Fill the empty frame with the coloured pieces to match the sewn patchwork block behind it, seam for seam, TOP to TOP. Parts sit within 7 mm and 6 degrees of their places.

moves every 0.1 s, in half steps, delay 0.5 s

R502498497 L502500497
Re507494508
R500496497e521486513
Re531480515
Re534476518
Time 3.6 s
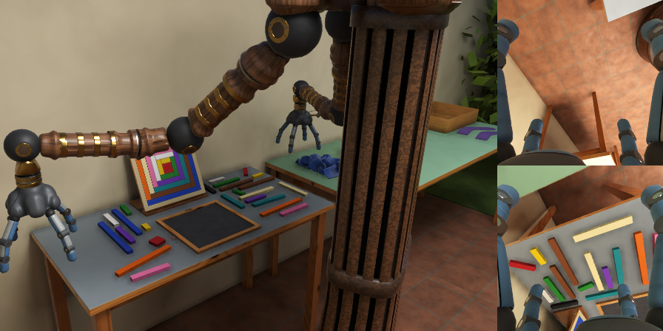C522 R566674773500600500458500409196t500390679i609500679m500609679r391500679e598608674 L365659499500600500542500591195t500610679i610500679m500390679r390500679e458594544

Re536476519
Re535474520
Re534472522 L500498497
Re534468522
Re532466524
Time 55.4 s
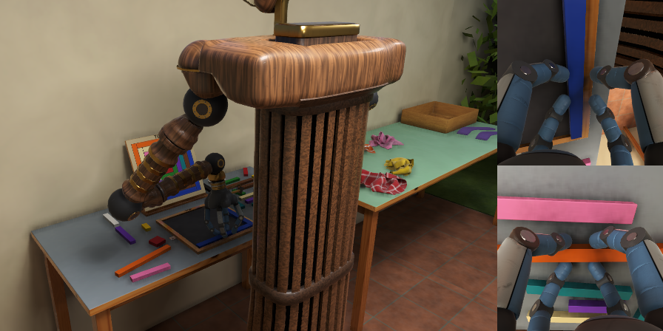C522 R542726703500600500400500505040t500471679i530500678m500530678r470500678e630602716 L481722631516597481598483495046t500532678i534499678m502466679r468500678e403661565

R498498496i497501499m501496499
R500498494i497502499 Li497503500m496503499
Rr504498498 Lm496504499
R500498497
Lm496504498
Lm495504498
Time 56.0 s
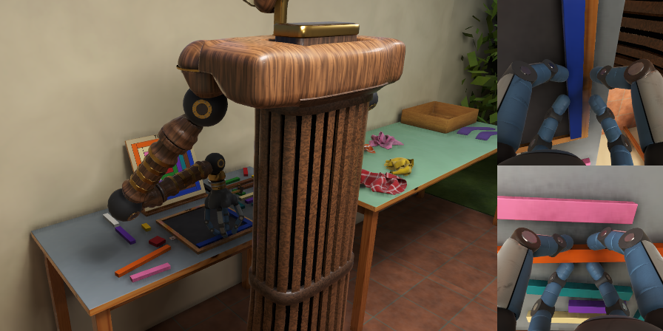C522 R542726703500600500400500505035t500473678i527499678m499528678r472501678e630602716 L481722631516597482598483495047t500532678i534499679m502466679r468500678e403661565

R500492497 L501498496500500500500i497504498
R500484497m502497498r504497498 L499492499501500501500m495505498
R500472497 L496480502506500505500t500501500m495504498r499500500
R500460497 L497464500513500512500
R487454488500494500500 L481464488515500513500i501498501m501499501
R460458475500484500500 L450482469509498508500i502497501m503497502
R431468460500474500500 L422496452504496504500m503497502e445456430
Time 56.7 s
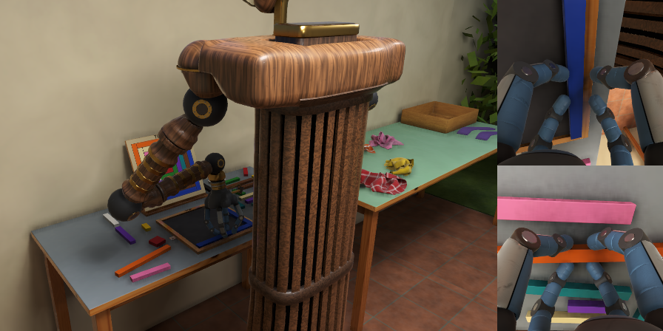C522 R542726703500600500400500505035t500473678i528499678m499527678r472501678e630602716 L481722631516597482598483495046t500532678i533500679m501467679r468500678e403661565

R413484450500468500500i497503499m503497499r504496499 L412500443503494503500m502498501r499500501e441448416
R408494444500466500500 L409500440503494503500i501500500e449446409
R412500446500464500500 L410500441502494504500e458444406
R415502448500462500500 L412498443502492504500t500501501e463440406
R418502451500464500500 L412498443502492504500m500499500e470438404
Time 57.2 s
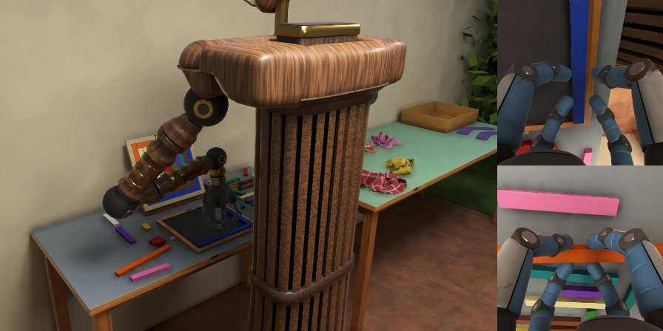C522 R538716700499600500400499500035t500473678i528499678m499527677r472501678e628597719 L476715629508599491600492495045t500533678i532501678m498469678r467500678e398657561

R421502451499464501500 L413500441503494503500e477436402
R422500452500462503500 L413500441504494504500e486434402
R424500453501462501500 L412498443503492505500e493434405
R424500453500464500500 L412498443502492504500e500434409
R424502453499464501500 L412500443503494503500e505434413
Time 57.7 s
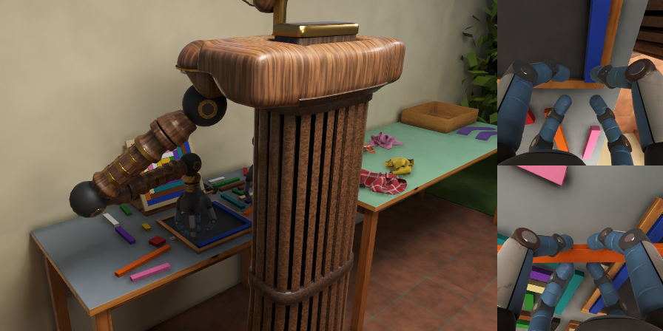C522 R514715687500600500405500467035t500473678i528500678m499528678r472500678e599606732 L451715614505600494600495501047t500533678i533500679m500467679r466500679e384641535

R425502455499464501500 L413500444503494503500e509436420
R425500455500464503500 L426498450503494503500e512446436
R422500455500464503500 L447498463
R422502455500464503500 L470498479500498503500
R422502455500464500500 L488498492
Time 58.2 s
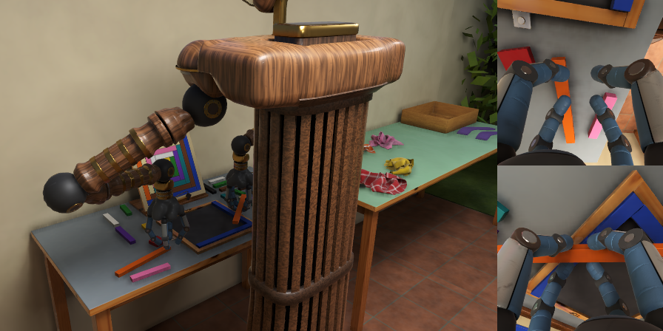C522 R492715674500600500423500437035t500473678i528500678m499528678r472500678e568611737 L426715599502600498600498507048t500534679i533500679m500466679r466500679e382623508

R419502452499462501500
R415500448500462503500e396494464
R413500447500464503500e396492458
R412500448500468503500e401494452
R422502455500474503500
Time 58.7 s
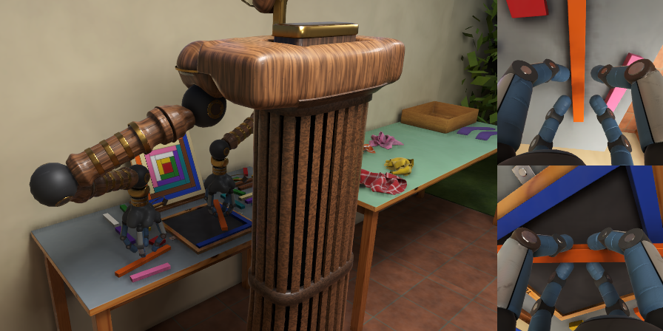C522 R471716662499600500449499414035t500473678i528500678m499528678r472500678e538613734 L409715588500600500599500511048t500534679i533500679m500466679r466500679e384611492

R443500465500480503500
R469500481499488501500
R490498494
hold
R504498501500500503500
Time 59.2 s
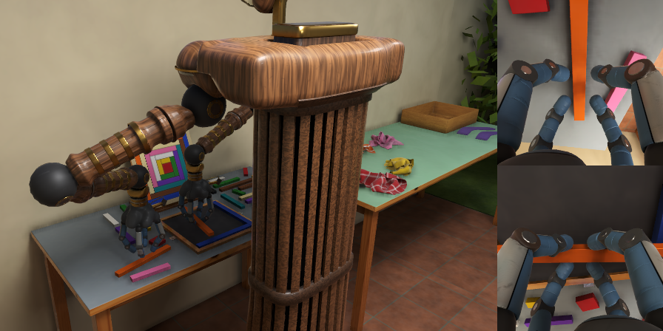C522 R447717648500600500481499402035t500473678i528500678m499528678r472500678e510611724 L408715587500600500599500511048t500534679i533500679m500466679r466500679e384611492

R503498500
hold
hold
hold
R506498502 L504498501
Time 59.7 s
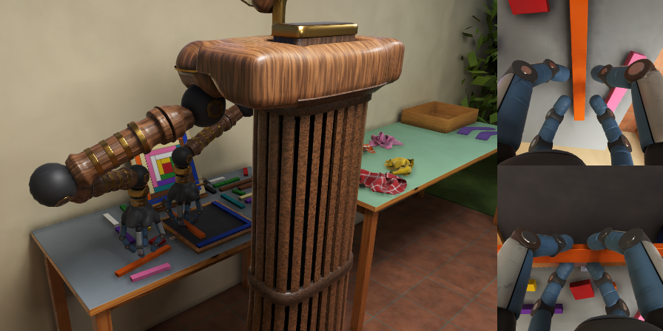C522 R438717643499600499491499400035t500473678i528500678m499528678r472500678e502612718 L408715588500600500599500511048t500534679i533500679m500466679r466500679e384611493

hold
R503500503
hold
R503498500
R503498500
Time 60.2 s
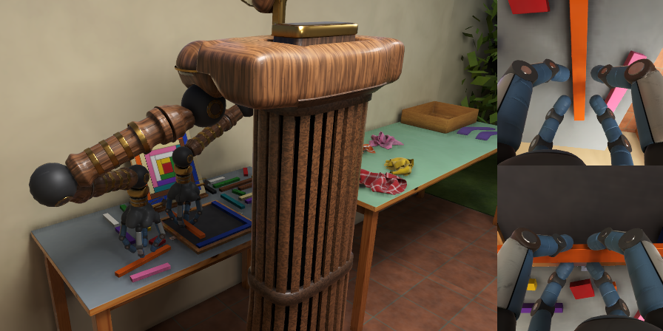C522 R438717643498600499491499400035t500473678i528500678m499528678r472500678e502612719 L408715587500600500599500511048t500534679i533500679m500466679r466500679e384611492

R500502506503500505500 L503504500
R499508510503498511500 L503512500
R499514507503498511500 L504518501
R501518501505500507500 L503518500
R504516496 L503516500
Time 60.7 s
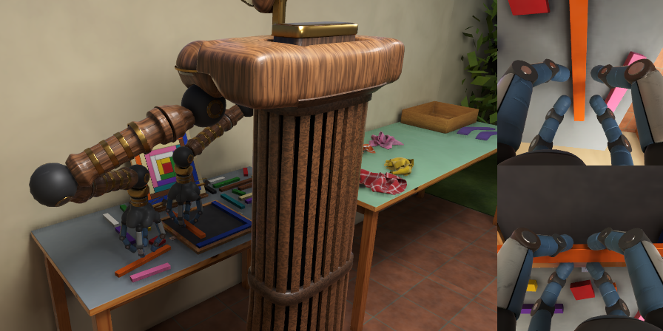C522 R438718643498600499491499400035t500473678i528500678m499528678r472500678e502612719 L408715588500600500599500511048t500534679i533500679m500466679r466500679e384611493

R507508493t500502499m503498499r504497498 L503514500
R507506495497500500500t500501500i499501500m501499500r501499500 L503514500
R504508498494500498500t500499500i501500500m500501500r499500500 L503512500
R501510501493500493500t500499500i501500500m500501500 L503508500
R500510503493500493500t500498500i502500500m500502500r498499500 L501508501
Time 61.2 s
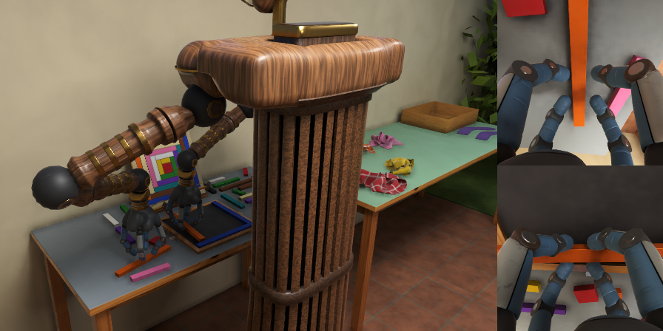C522 R437721645492600502491502400035t500473678i528500678m499528678r472500678e504613719 L409719588500600500599500511048t500534679i533500679m500466679r466500679e385613493

R500506503496500496500t500498500i503500500m500503500r497499500e499500499 L501508501
R501500501497500500500t500498500e499494501 L503508500
R504490501493500507500t500498500m500501500 L503506497
R506484502487500515500 L503506497
R503486503483500519500t500499500 L503504500
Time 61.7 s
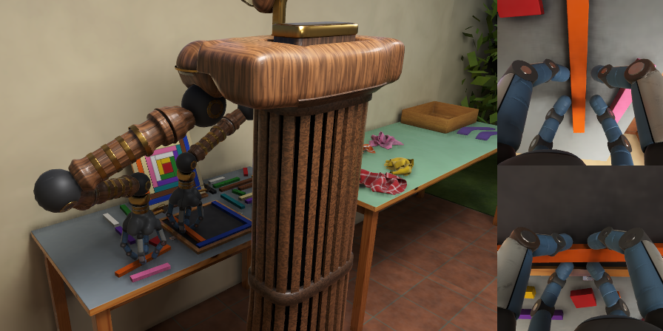C522 R438724644495600498491498400038t500471678i529499678m499529678r471501678e504615719 L409723588500600500599500511048t500534679i533500679m500466679r466500679e386615494

R498490496483500519500t500498500i501501500m501501500r499500500 L504502501
R486494485488500513500 L503502500
R476498476 L501502499t500497500i498500500m500502500r503500500
R477498477 L500504500t500494500i495500500m500505500r506500500
R485498484 Lt500494500m500505500
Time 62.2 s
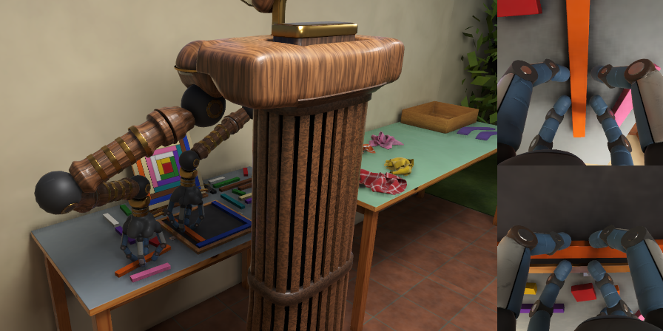C522 R438723644489599491492490401043t500469678i531499678m499531678r468500679e510615722 L409725588500600500599500511048t500534679i533500679m500466679r466500679e386617494

Rm500501500 L503500500i495500500m500505500r504500500
Ri500501500 Lt500497498i496500498m500505498r505500498
L503502500t500496498i495500497m500506497r506500497
R501500499 Lm500504497
R501498499 Li496501498r504499498
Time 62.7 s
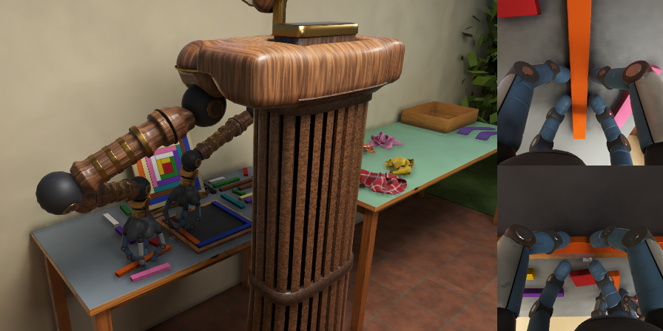C522 R433722640482597484493482402045t500467678i532500678m500532678r467500679e514619722 L409726588500600500599500511042t500530679i531500679m500469679r469500679e386617494

R506494502501500499500 L500492500i497502499m499503499
R509486505503500497500r499500500 L500482500
R509472505508500491500t500499500 L503466500i497503499m498503499e490480499
R510460506513500485500m500501500 L506456502r503498499e486474501
R525468533512500487500m500501500 L514454526500502500500
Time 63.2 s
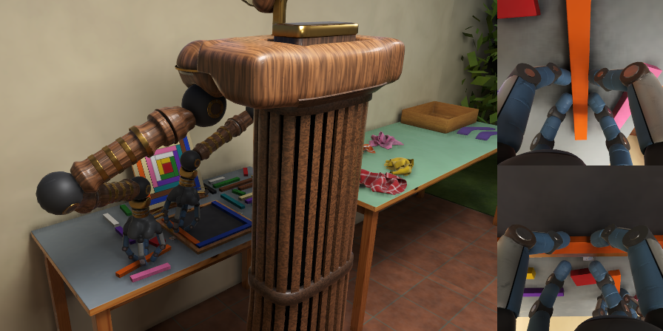C522 R432722639482597484493482402046t500467678i534499678m500533678r467500679e513619722 L409726588500600500599500511035t500528678i528499678m501473678r473501678e386617494

R543488565m500501500e535468533 L525460557500504500500
R559498590501500499500m500500501e568470547 L535474584500504500500
R564498597501500499500 L540490600500506500500
R564500597 L543498602499506501500
R561500594503500497500 L543502599499506501500e482548620
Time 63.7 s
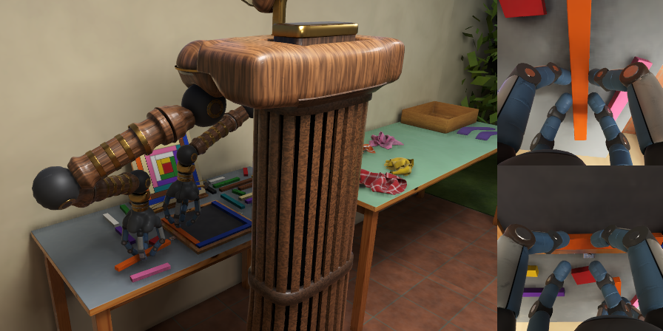C522 R434715641489599490492490401048t500466678i533500678m500533678r466500679e509614722 L409719589500600500599500511035t500527679i528499678m501473678r473501678e385614493

R562498593 L540502600500506500500t500497498i497504499m497503499r504497498e487540620
R562498593503500497500 L541502601501508501500e495538616
R562500596503500497500 L543502602501508501500e504538616
R562498596503500497500 L543502602501506501500e508532614
R562498596503500497500 L541502601503506500500e514526611
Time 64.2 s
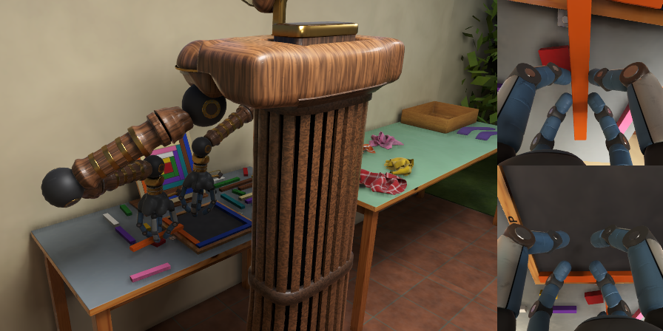C522 R450715666491599493492492401048t500466678i533500678m500534679r466500679e526606733 L418715613500600499600500506035t500527679i528499678m501473678r473501678e378624516

R561498594503500497500 L541502601501508499500e519520611
R561500594503500497500 L540502600500508500500e522516611
R561498594503500497500 L540502600501506501500e526512609
R561498594503500497500 L540502600503506500500e530506604
R561498591503500497500 L538500596503506500500e533500599
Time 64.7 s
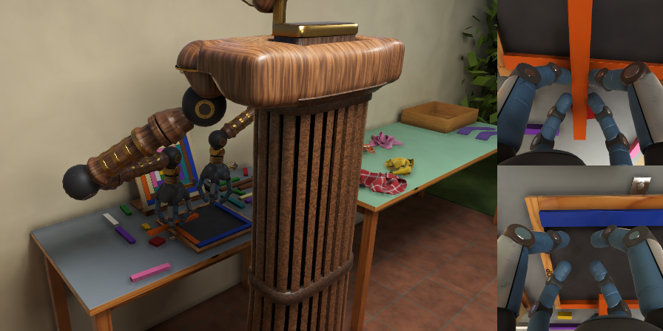C522 R466715692493600495492494401048t500466678i533500678m500534679r466500679e549596741 L429716641500600499600500500035t500527678i528500678m501472678r473501678e378634549

R561498591503500497500 L530500578e529500576
R561498594503500497500 L520500553e521500551
R559498593503500497500 L509500526
R559498590503500497500e537486495
R559496590503500497500e534484495 L498498496503502500500
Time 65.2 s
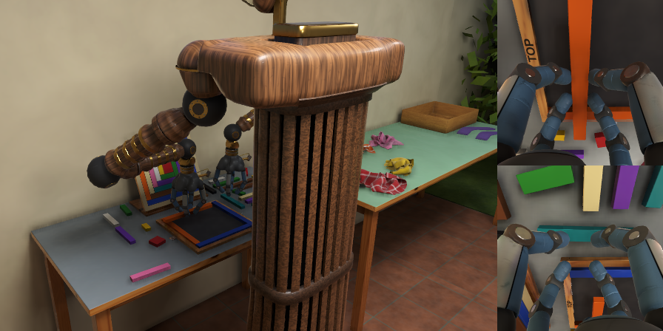C522 R483715719496600497492496400048t500466678i533500678m500534679r466500679e568587743 L440717669500600498600500494035t500527678i528500678m501472678r473501678e384638579

R559496593504500498500e528490496
R559498593504500498500
R556498590 Li496504498m496503498r503497499
R547498571501502499500
R534498549
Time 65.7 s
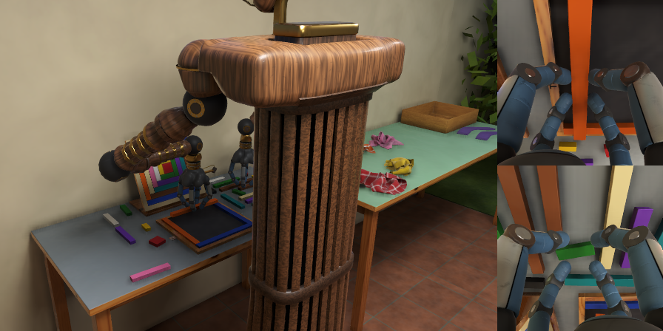C522 R500715745498600498492498400048t500466678i533500678m500534679r466500679e582580742 L444717679500600499600500493035t500527678i528500678m501472678r473501678e389637592

R517496526e508516497
hold
R500498497
hold
R500498497501500499500
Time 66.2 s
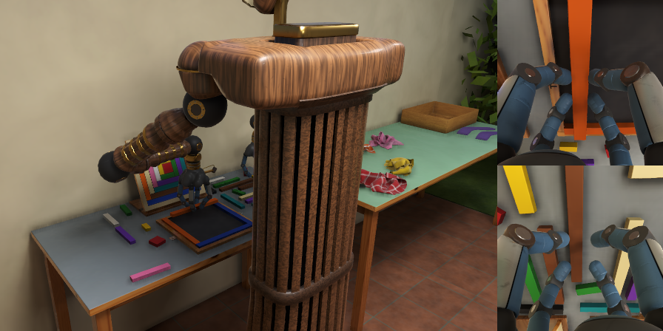C522 R514715768499600499491499400048t500466678i533500678m500534679r466500679e591579740 L444717679500600499600500492035t500527678i528500678m500472678r473501678e389638591

hold
hold
L498498496
hold
hold
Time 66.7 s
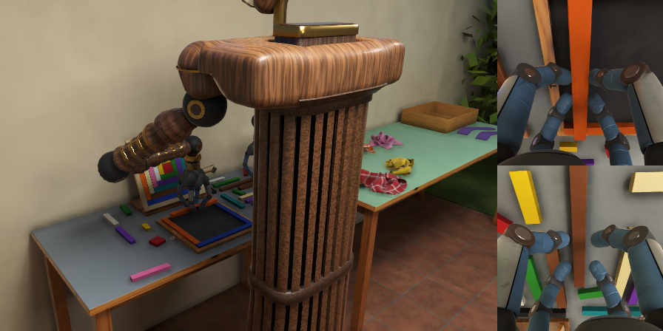C522 R515715770500600500491500400048t500466678i533500678m500534679r466500679e593581739 L444717679500600499600500492035t500527678i528500678m500472678r473501678e389638591

hold
R500510497 L498506496504498496500
R498522496 L497512495508498491500
R498526496 L497518495508500491500
R500524497 L497520497507500495500
R500520497 L497516495e502502489
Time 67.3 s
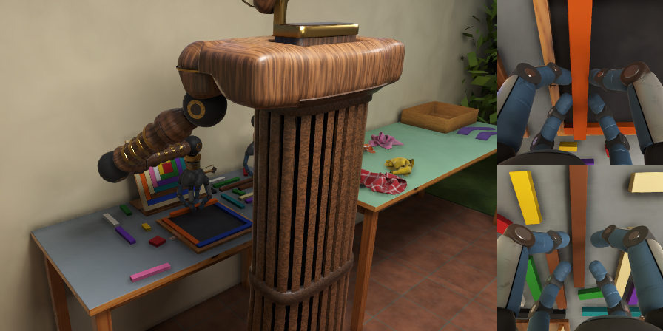C522 R515715770500600500491500400048t500466678i533500678m500534679r466500679e593580740 L444717679500600499600500492035t500527678i528500678m500472677r473501678e389638591

R500514497 L495508493501500499500t500498499i497503499m497502499r502498499
R500508497 L495506493499500501500t500499500i499501500m499501500r501499500
R501510496e504528496 L498508496495500506500t500501500i501500500m500499500r499500500
R503506497e508530494 L500510497492500509500t500501500i501500500m500498500r498500500
R503506497e509528492 L503510500493500507500t500502500i502500500m499498500r498499500
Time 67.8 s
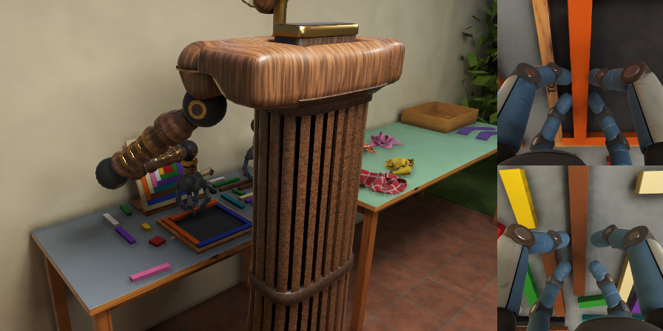C522 R515721770500600500491500400048t500466678i533500678m500534679r466500679e591585740 L443722679506600505600495493035t500527678i528500678m500472677r473501678e389641585

R501502496e504520496 L503504500496500504500t500502500m499498500r498499500
R502504491 L501498499500500503500
R502502494 L501490496510500509500i502500500
R502502494 L502484494521500519500t500501500i501500500r498500500
R502500494 L501484496527500521500t500501500m500499500r498500500e492496485
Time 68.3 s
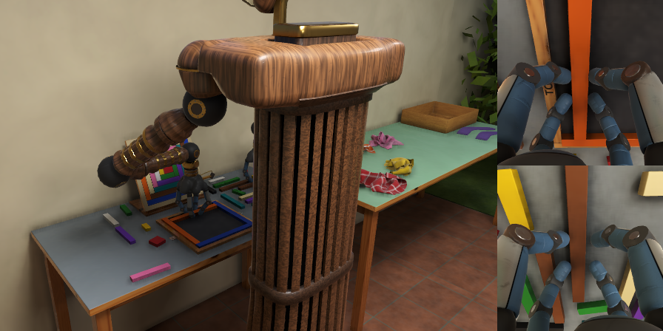C522 R515724770500600500491500400048t500466678i533500678m500534679r466500679e592590739 L443725678501600500600499493039t500529678i529499678m501471678r472501678e390641587

R502500494 L499488501525500520500t500501500i501500500r498500500
L485494514515500513500t500501501m500498501r498500501
Rt500502500i498500500m500497500r502500500 L477498523
R500500497t500504500i496500500m500495500r504500500 L480498522t500501500
R500502497m500494499r504500500 L487498515
